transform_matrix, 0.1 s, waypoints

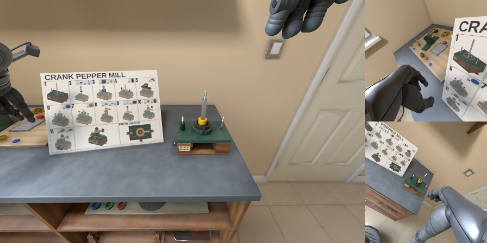R 304 -87 385, -3 0 -100, 100 0 -3, 96, tips 15 -12 123, 21 106 124, 4 106 125, -13 107 122, -28 104 102. L 570 485 166, 17 -5 -98, -21 -98 1, 16, tips 15 -25 124, 15 -69 125, 6 -43 74, -10 -40 66, -22 -39 59. Base. Head 0 17. Camera 215 2 367, 86 0 -52, 0 -100 0
right matrix: 0.000 1.000 -0.026 0.304 1.000 0.000 -0.001 -0.087 -0.001 -0.026 -1.000 0.385; gripper: 0.096; thumb: 0.015 -0.012 0.123; index: 0.021 0.106 0.124; middle: 0.004 0.106 0.125; ring: -0.013 0.107 0.122; little: -0.028 0.104 0.102
left matrix: 0.963 -0.210 0.169 0.570 -0.205 -0.978 -0.045 0.485 0.174 0.009 -0.985 0.166; gripper: 0.016; thumb: 0.015 -0.025 0.124; index: 0.015 -0.069 0.125; middle: 0.006 -0.043 0.074; ring: -0.010 -0.040 0.066; little: -0.022 -0.039 0.059
base: 0.000 0.000 0.000
head: -0.001 0.297

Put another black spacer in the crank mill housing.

right matrix: 0.001 1.000 -0.021 0.304 1.000 -0.001 -0.001 -0.088 -0.001 -0.021 -1.000 0.386
left matrix: 0.969 -0.178 0.169 0.568 -0.175 -0.984 -0.029 0.496 0.172 -0.002 -0.985 0.167; gripper: 0.017; thumb: 0.015 -0.024 0.124; index: 0.015 -0.069 0.126; middle: 0.006 -0.044 0.074; little: -0.021 -0.039 0.059
head: 0.000 0.299
